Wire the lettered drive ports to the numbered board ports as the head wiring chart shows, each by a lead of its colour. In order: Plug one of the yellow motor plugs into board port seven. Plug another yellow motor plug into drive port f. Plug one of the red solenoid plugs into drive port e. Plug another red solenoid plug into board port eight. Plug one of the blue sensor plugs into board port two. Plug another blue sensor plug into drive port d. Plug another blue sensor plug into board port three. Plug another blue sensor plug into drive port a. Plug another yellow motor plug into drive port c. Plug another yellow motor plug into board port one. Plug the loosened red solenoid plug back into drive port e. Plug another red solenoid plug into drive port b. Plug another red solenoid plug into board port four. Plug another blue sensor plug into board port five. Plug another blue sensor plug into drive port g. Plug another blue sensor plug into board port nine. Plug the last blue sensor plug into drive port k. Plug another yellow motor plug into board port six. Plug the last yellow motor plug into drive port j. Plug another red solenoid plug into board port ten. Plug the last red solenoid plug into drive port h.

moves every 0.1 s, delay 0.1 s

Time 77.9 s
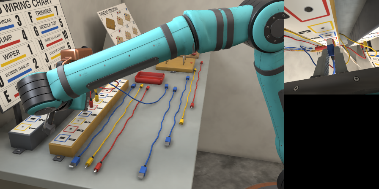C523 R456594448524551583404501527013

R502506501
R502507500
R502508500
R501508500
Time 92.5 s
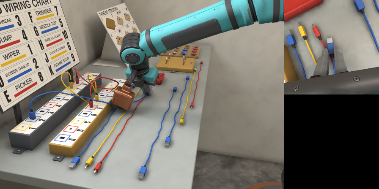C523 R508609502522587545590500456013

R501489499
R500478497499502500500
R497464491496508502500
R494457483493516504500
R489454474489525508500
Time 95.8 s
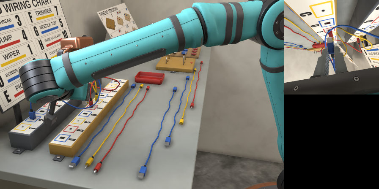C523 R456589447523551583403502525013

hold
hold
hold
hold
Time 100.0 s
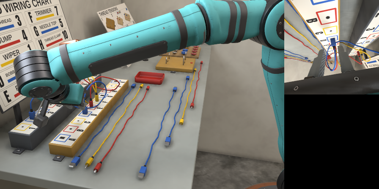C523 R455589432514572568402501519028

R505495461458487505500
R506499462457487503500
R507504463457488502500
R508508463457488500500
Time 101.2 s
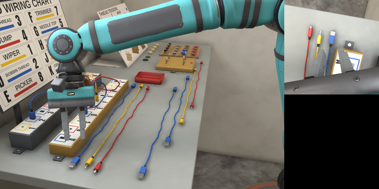C523 R459597403505594467401500485028

hold
hold
R501505497500500500504
R502512493
R503519489
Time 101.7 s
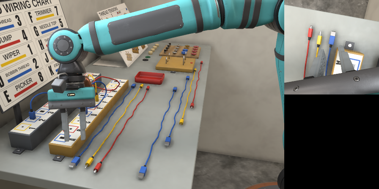C523 R459599402505594467401500484032

R503523489
R503523491
R502521494
R502517496
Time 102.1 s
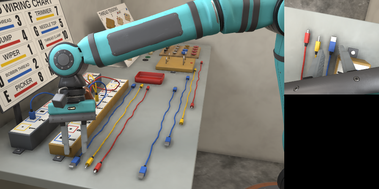C523 R459607398505594467401500484032

R501513498
hold
R501503501
hold
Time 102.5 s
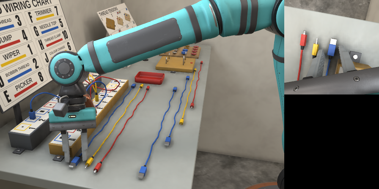C523 R459610398505594467401500484032

R501501501500500500468
hold
hold
hold
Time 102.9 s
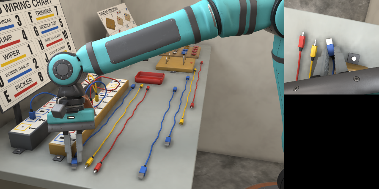C523 R459610397505594467401500484013

hold
hold
R503490503
R503479503502501500500
R502465504510503501500
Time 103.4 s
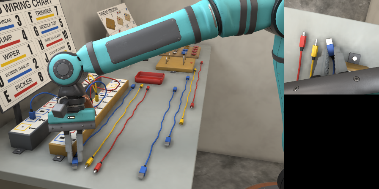C523 R459610397505594467401500484013

R499457504518505503500
R496458505528507503500
R494461507535509504500
R492467510540510503500
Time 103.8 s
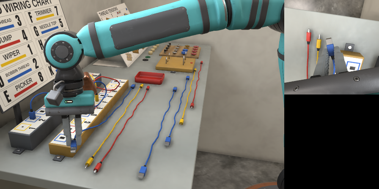C523 R458595399501600494400501492013

R491473512542511503500
R489480515542511501500
R488485516542511500500
R488489518543511498500
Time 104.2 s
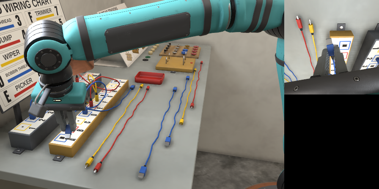C523 R455588404502591540400501505013

R488492518543511497500
R488496518542510495500
R488499518540510494500
R490503515536509494500
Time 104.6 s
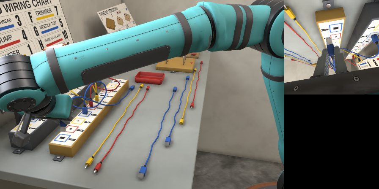C523 R451586410514563577401501517013

R491505513531508494500
R494507510523506495500
R496508508516504496500
R499507505510503498500
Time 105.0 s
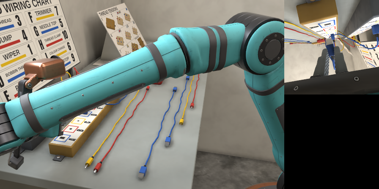C523 R448589413523536590403501525013

R500503502505501499500
hold
hold
hold
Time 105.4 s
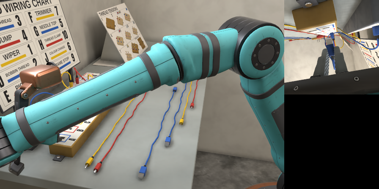C523 R447590413524532592403500526013

R502501501
R502504501
R502506501
R501507501500501500500
R501507501
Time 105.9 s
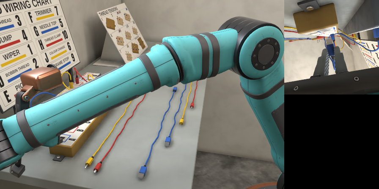C523 R448592413525532592403500526013

R501507501
R502506501
R502506501
R501507501
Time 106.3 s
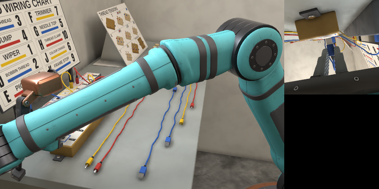C523 R448595414525532591404501527013

R501507500
R501508500
R501510501
R501510501500500500500
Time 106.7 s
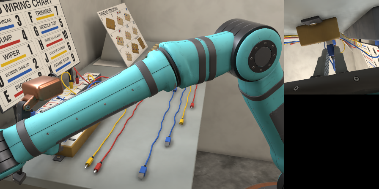C523 R448597413525531592404500526013

R501510501
R501510501
R502506501
R502502501
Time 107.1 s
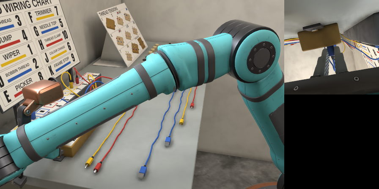C523 R448599413525530592403500526013

R502499501
R502498501
hold
hold
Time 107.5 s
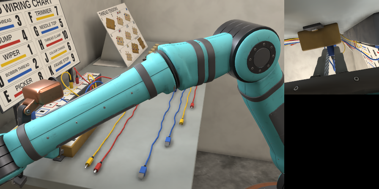C523 R448599413525531592404500526013

R502498501500500500515
hold
hold
hold
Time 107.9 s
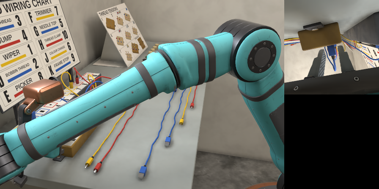C523 R448599414525531592403500526028

R501498501499499500500
R500498501498493501500
R500498501496486501500
R501498500493477501500
R501498500491470501500
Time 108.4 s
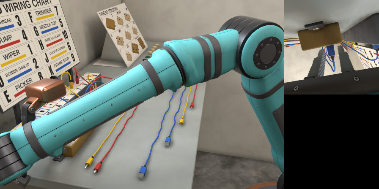C523 R447599414513535593401500513028

R501498499490464500500
R500498499489460499500
R500498499488458497500
R500499500488457496500
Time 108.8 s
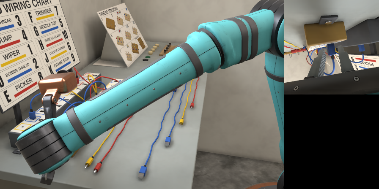C523 R447599414475546585404501471028

R500499500489457495500
R500500499490457494500
R500500499491457493500
R501500499491458492500
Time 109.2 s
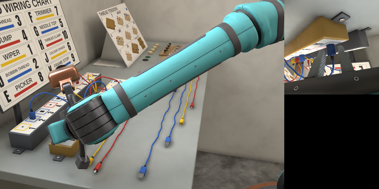C523 R447599414446556562425502434028

R501499499493461492500
R501499499494466493500
R500499500496473495500
R500498500497479496472
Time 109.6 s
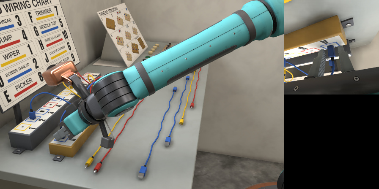C523 R447600413431567528463501407028

R500498501498487498500
hold
R501498501
hold
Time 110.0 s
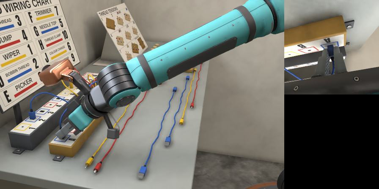C523 R446600413430569519474500403011

hold
R501495501
R501492501
R501488501
R501484501
